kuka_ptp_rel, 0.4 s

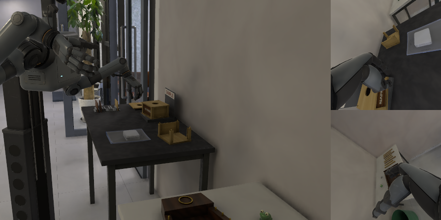R joints -29 55 68 141 -109 77 -59, 410 -372 1351, 86 44 -27, 31 -86 -40, 96, tips 17 -13 122, 29 106 123, 6 107 125, -18 107 121. L joints -25 22 50 119 61 -90 -53, 273 571 992, 0 14 -99, -93 36 5, 14, tips 17 -31 124, 25 -62 125, 6 -62 124, -14 -62 121. Torso joints 785. Base. Camera 818 -1359 1460, -17 95 -26, 98 18 2

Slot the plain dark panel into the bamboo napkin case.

R: PTP_REL {A1 0.03, A2 0.07, A3 0.00, A4 -0.04, A5 0.01, A6 0.02, A7 0.03}
L: PTP_REL {A1 -3.80, A2 0.52, A3 9.55, A4 -5.78, A5 2.22, A6 -0.39, A7 0.99}
L: GRIP(14.0)
